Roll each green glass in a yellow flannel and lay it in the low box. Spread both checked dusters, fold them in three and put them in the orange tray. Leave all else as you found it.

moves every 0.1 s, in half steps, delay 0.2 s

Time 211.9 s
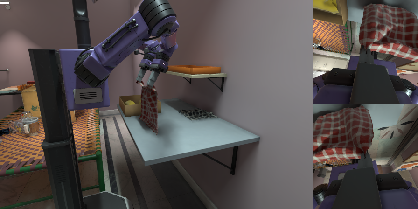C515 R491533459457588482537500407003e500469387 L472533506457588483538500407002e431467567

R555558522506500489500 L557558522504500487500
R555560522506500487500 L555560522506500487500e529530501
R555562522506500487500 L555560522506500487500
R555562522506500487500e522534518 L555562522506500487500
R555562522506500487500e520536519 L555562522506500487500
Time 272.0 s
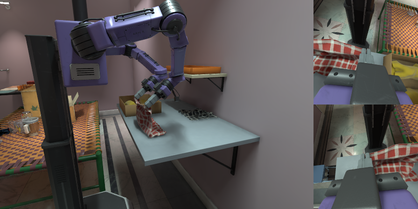C515 R488559456428563471463500593003e512469411 L469559503428563471463500593002e452484565

R548558520497500505500 L549558521499500504500
R548556520497500505500 L549554521499500504500
R546552518499500504500 L546554520499500504500
R546550518499500504500 L544550518
R542546517 L542546517498500502500
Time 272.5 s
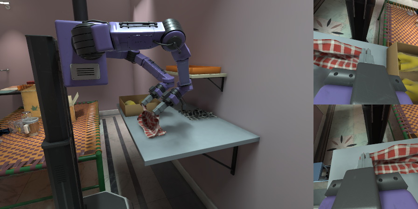C515 R498571460425559470463500593003e513482420 L479571508425559470463500593002e457493557

R540544517 L539542515
R535540514500500502500 L537538513498500502500
R528532511 L528532511
R522524508 L522524508
R513514506 L513514506
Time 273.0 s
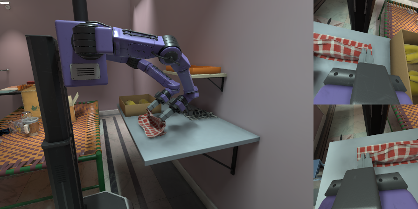C515 R506579463424557470463500593003e510494427 L487579511424557469463500593002e461502547

hold
hold
hold
hold
R507502503499500496500 L507504503502500498500
R515506505501500494500 L513508506503500493500
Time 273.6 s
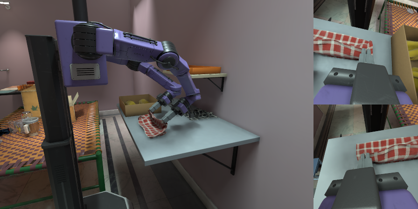C515 R508581464424558470463499593003e509497429 L489581511424557469463500593002e461505544

R528512511504500487500 L524512510506500487500
R535516514507500482500 L531514513507500482500
R533514514509500482500 L533514512507500482500
R527510511507500484500 L526512509507500484500
R515506505504500489500 L515508505504500489500
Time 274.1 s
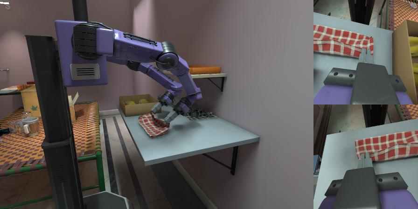C515 R513583466429564471463500593003e509497430 L493583513429564471463500593002e462504543

R509504502
L502500502
hold
hold
hold
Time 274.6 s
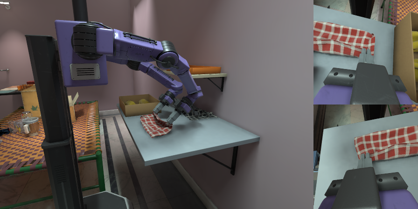C515 R515584467432568473463500593003e509496430 L495584514432568473463500593002e462504543

hold
Re500508490
Re501514484
R498498498502500498500 L498500500502500498500
R491496498503500493500 L494498499503500493500
R481494495506500487500 L487496498506500487500e487470549
R470492491508500478500 L479492496508500478500
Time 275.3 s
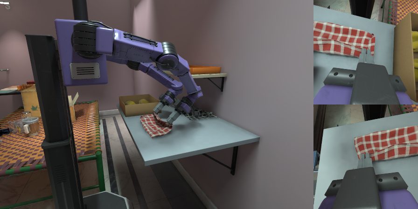C515 R515584466432569473463500593003e510497427 L495584514432568473463500593002e462503544

R459494487511500472500 L470494493511500472500
R454498484514500467500 L465498488514500467500
R452504482516500465500 L461504485515500463500
R452510480517500462500 L456508482515500461500
R452514480517500460500 L452512480515500461500
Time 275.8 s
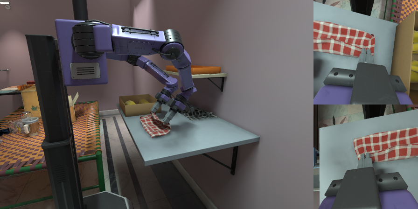C515 R509583465443579477463501593003e513486419 L491584513443579478463500593002e458495555

R452518482517500460500 L451516479515500461500
R454520484515500461500 L452520480515500461500
R456524484515500463500 L456524482513500461500e488468514
R461526485516500465500 L460526483513500463500e493476507
R465526486514500467500 L467528486512500467500e500480500
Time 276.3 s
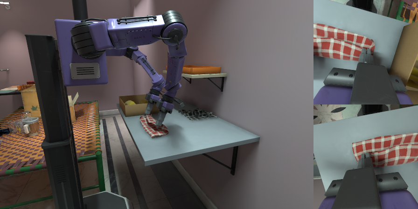C515 R499587461470595487463501593003e513471412 L481587509470595489463499593002e453482564

R470526489513500471500 L469528487511500470500
R474526491511500472500 L475526488511500472500
R478526492510500476500 L478526492510500476500
R484522493509500480500 L484522493509500480500
R489514496508500486500e478492547 L489516496506500487500
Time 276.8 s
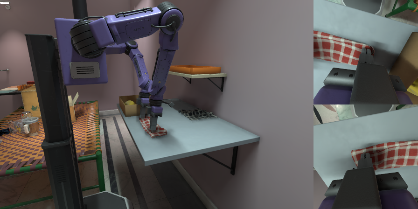C515 R493592458490599496463500593003e510464421 L475592507490599496463500593002e453480564

R496508499 L495508497502500491500
hold
hold
hold
hold
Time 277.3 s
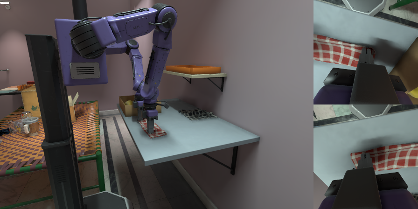C515 R491595457500600501463499593003e506461431 L473595506500600500462500593002e455480561

R498508500 L498508500
R498514498500500500511 L498514500500500500512
R501514494 L495514505
R504508489500500500519 L496510509500500500519
R507504484 L495504515
R505502483500500500510 L493502516500500500510
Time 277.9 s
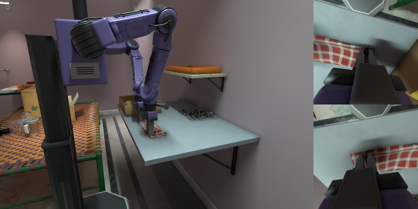C515 R490597457500600500463499593025e506463431 L472597506500600500462500593025e455481561

R507500482 L493502518
R505500485500500500509 L493502516500500500509
R508500486 L495502515
R506500489 L494500513
hold
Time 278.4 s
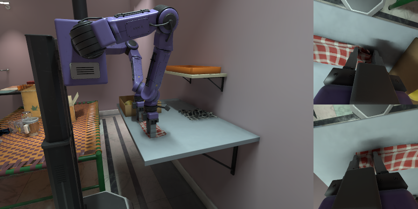C515 R492597454500600501463499593045e507463428 L471597509500600500462500593045e453480564

R501496496 L499496506
R500484498 L500486502
R502470500500500500509 L503472504500500500509
R513458502 L511460506e488472510
R523456506500500500513 L518454511500500500506e484470513
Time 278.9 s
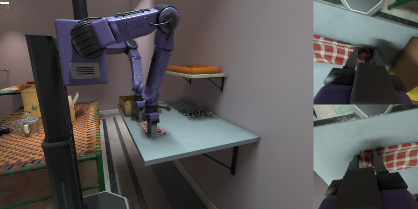C515 R492596452500600501463499593045e507461427 L471596511500600500462500593047e452478565

R536464508 L527462515
R545476510 L530474517
R536488508 L525488514
hold
R508498501
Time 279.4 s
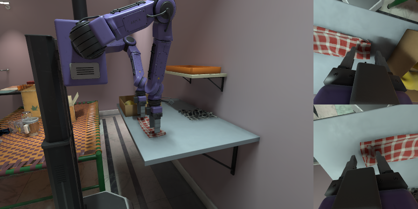C515 R497589453500600501463499593060e504454427 L474589513500600500462500593060e450474567

L500498500
hold
hold
R499522506505500493494e503516516 L500522498501500492494
R496542511512500486500e514540510 L501542496501500482500
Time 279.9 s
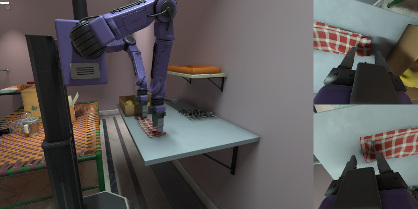C515 R500588454500600501463499593060e505454425 L476588514500600500462500593060e450473567

R494550513514500485500e521554502 L497552494501500482500
R494542513 L497544494
R498528509 L497530496
R498520502 L500518498500500498500
L500510500
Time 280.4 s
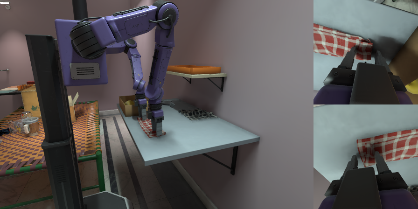C515 R499595456506600506463497593054e508462426 L476595513509600500463503593054e451479566

R500504500500500500493 L500504500500500500492
R499500504 L502502498500500500500
R497500507500500500485 L503502495500500500490
R498500509 L502502491500500500490
R496500509500500500490 L504502491500500500492
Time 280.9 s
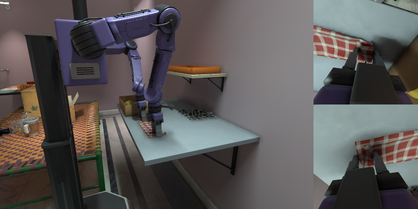C515 R499597456507600507463496593039e508464426 L476597512509600500463504593038e452480566

R496500511500500500490 L504502489
R496500511500500500490 L504502491502500500491
R496500511 L504502489
R496500511500500500494 L502504491502500502492
R496500511 L504504489
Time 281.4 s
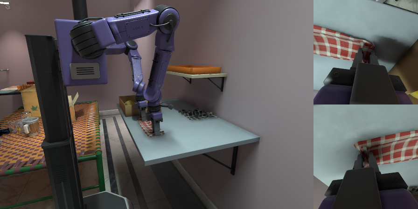C515 R498597458507600507463496593020e508464428 L477597510510600499463504593021e452480564

R496502511500500500493 L504504491500500502492
R496502511 L504504489500500500493
R498502511 L504504489500500500494
R498502511498500500495 L504504491500500500494
R499500508 L502504491500500500495
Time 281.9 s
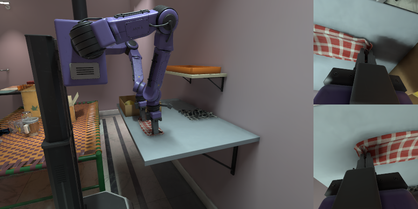C515 R497597460507600507463496593006e507464430 L478597508509600500463504593012e454480562

R499500506
hold
hold
hold
R501500496510500508510
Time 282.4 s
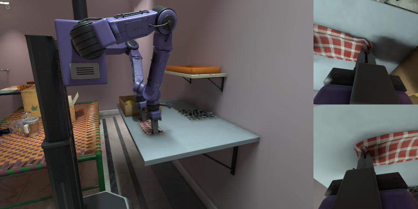C515 R497597462507600506463497593005e506463432 L478597507510600500463504593011e455481561

R502502491515498517516
R499504484510498521500
R503504485499498516508 L500504498500500502500
R506502489493500507500 L500504500
R511502494492500501507
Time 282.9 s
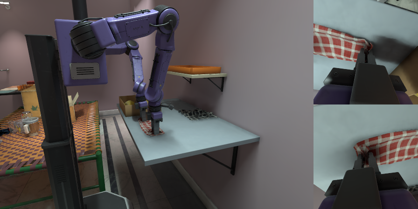C515 R497597460498599512463488592028e506462431 L478597507510600500463504593011e455481561

R511502492493500497500
R508502488493500497506
R506502489
R504502491
hold
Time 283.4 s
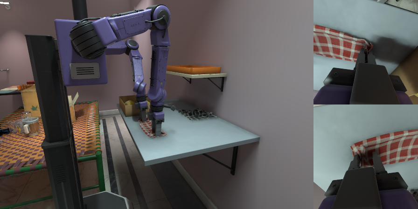C515 R498597458497600507463493593041e499459441 L478597507509600500463504593011e455481561

R502502498500500500492
R500500502
R499500504500500500490
R498500509502500502500
R498500511502500502495
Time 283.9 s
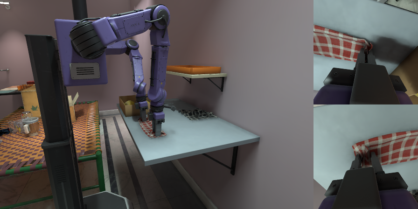C515 R498597457498600506463493593027e499459441 L478597507509600500463503593011e455481561

R498500511504500501500
R498500509504500501494
R498500509507500503500
R498500509507500503494
R498500509507500503500
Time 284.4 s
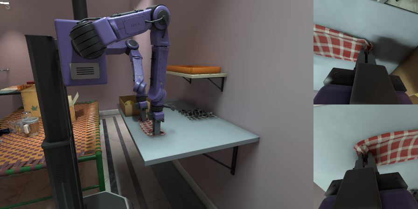C515 R498597459497600508463491592016e501460438 L478597507509600500463504593011e455481561

R496500509509500502497
R496500509509500502500
R498500509507500503500
hold
R501500504502500502500
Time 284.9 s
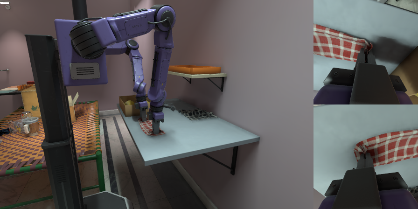C515 R497597461495599513463486592005e506462430 L478597507509600500463504593011e455481561

hold
hold
R500500500
hold
R498500502
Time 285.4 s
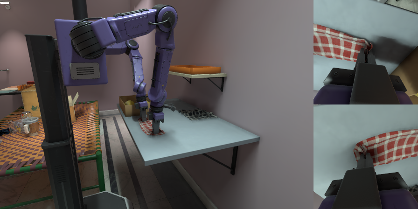C515 R497597461494599515463484592005e506462430 L478597507509600500463504593011e455481561

hold
hold
hold
hold
hold
hold
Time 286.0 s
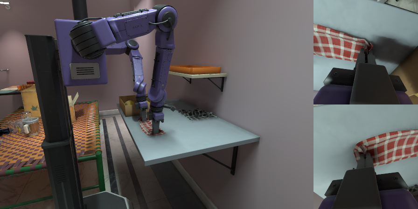C515 R497597462494599515463484592005e506462430 L478597507509600500463503593011e455481561

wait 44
R503496493498500498515
R506494487494500499536
R507492482489500496500
R507492484487500494500
R504496497
R498500509493500497500
R496508513
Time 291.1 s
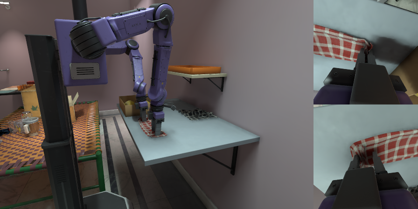C515 R498596459496599511463489592041e502459436 L478597507509600500463503593011e455480561

R498512509e500512510
R499512504e516516487
R500510500500500500493e519512480
R500506502502500502500e513508483
R497504507502500502491e513508483
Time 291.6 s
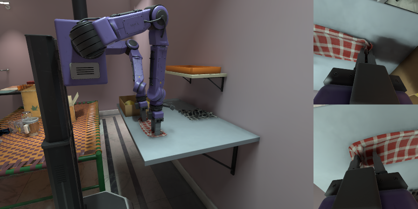C515 R497597461497600508463492593042e499459441 L478597507509600500463504593011e455480561

R496504511505500503500e516510479
R496504513507500503490
R498504513507500503490
R498502513509500502494
R498502513511500504500
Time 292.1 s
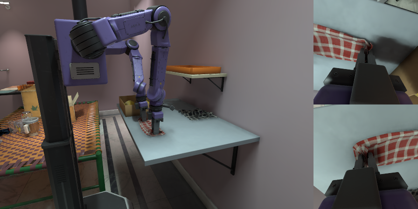C515 R496597462496599510463490592017e502461437 L478597507509600500463504593011e455481561

R496502513513500506496
R496502513516500507500
R498502511516500507500
R498502511
hold
